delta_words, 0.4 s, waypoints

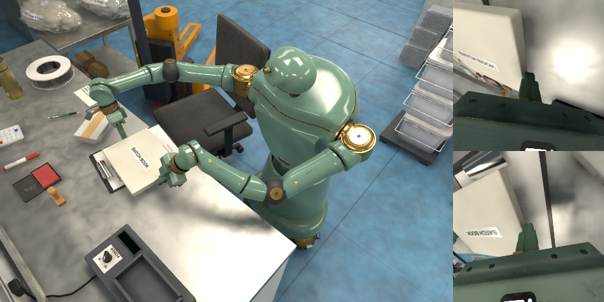R -418 936 872, 23 94 -26, -53 35 77, 0. L -244 934 651, -63 78 3, 37 33 -87, 0. Camera 987, 0 76 65, 100 0 0

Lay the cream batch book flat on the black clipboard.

R right 3 down 1 near 5 tipnear 1 ccw 1 open 1 L left 4 down 1 away 10 tipaway 1 cw 1 tipleft 1
